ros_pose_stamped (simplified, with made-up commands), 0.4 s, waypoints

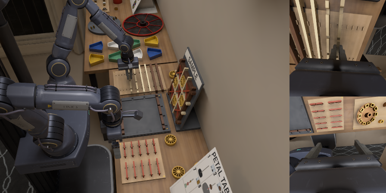R 322 -307 239, 0 0 -100, 0 -100 0, 110. L 409 266 40, 0 1 -100, -100 0 0, 7. Base. Camera 372 -904 1073, 7 69 -72, 99 -13 -3
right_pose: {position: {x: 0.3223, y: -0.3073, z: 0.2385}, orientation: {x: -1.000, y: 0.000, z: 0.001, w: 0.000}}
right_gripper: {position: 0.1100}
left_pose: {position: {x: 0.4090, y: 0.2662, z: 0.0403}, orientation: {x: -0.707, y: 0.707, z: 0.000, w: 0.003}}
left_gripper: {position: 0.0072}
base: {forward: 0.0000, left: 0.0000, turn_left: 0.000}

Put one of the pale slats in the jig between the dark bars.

right_pose: {position: {x: 0.3222, y: -0.3074, z: 0.2385}, orientation: {x: -1.000, y: 0.000, z: 0.001, w: 0.000}}
left_pose: {position: {x: 0.4093, y: 0.1984, z: 0.0635}, orientation: {x: -0.707, y: 0.707, z: -0.009, w: 0.010}}
left_gripper: {position: 0.0002}
base: {forward: 0.0000, left: -0.0001, turn_left: 0.000}
